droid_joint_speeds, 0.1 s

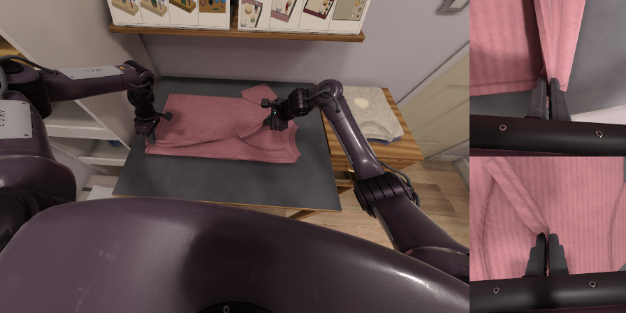R joints 44 18 -38 77 -73 -40 9, 596 -29 107, 30 37 -88, 92 12 37, 3. L joints 90 52 -121 70 -78 9 22, 442 449 48, -29 11 -95, -96 -9 28, 3. Torso joints 769. Base. Head 11 62. Camera 120 15 661, 46 9 -88, 20 -98 0

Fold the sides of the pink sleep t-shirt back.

[0.25, -0.23, -0.09, -0.77, 0.08, 0.16, -0.28, 0.99, -0.10, -0.18, -0.02, -0.29, -0.02, 0.14, -0.12, 0.99, 0.000, 0.000, 0.000, 0.00, 0.00, 0.00]
